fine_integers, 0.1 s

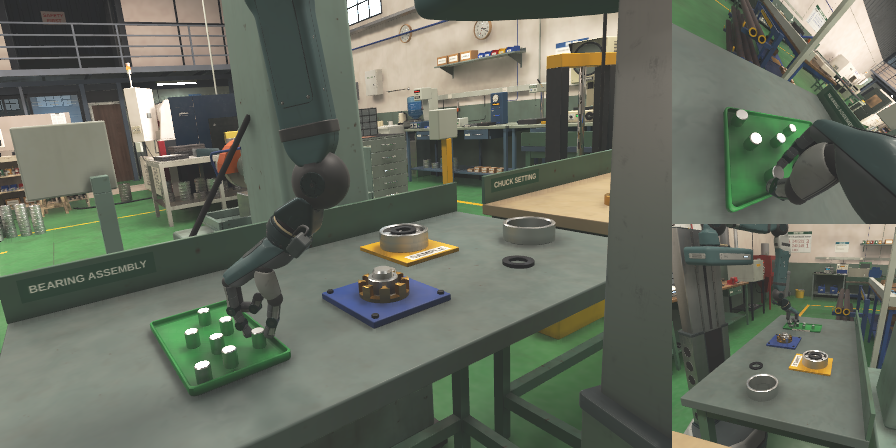R 274 398 31, 0 0 -100, 50 86 0, 8, tips 15 30 125, 15 62 126, 6 43 74. Base. Camera -348 425 318, 94 -24 -23, -27 -96 -9
27391,39764,3093,-8185,-30321,55,825,1493,2958,12475,1520,6232,12576,634,4334,7392,0,0,0

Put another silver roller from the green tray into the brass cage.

27381,39746,3091,-8160,-30309,53,0,1593,3358,12375,1620,5832,12476,604,4403,7419,-10,0,-2
